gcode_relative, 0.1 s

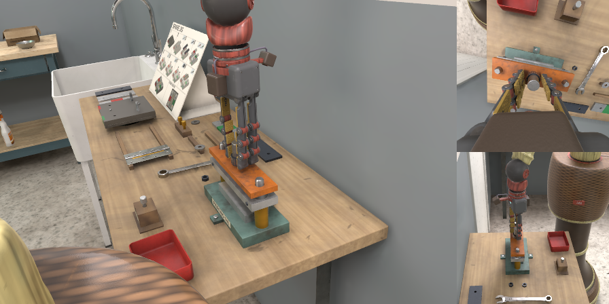R 562 -253 145, 0 0 -100, 88 48 1, 40. Camera -87 -155 483, 88 -11 -46, -16 -98 -8

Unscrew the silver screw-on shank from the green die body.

G91 G1 X0.0 Y0.0 Z0.0 A0.0 B0.0 C-11.9 S40.3
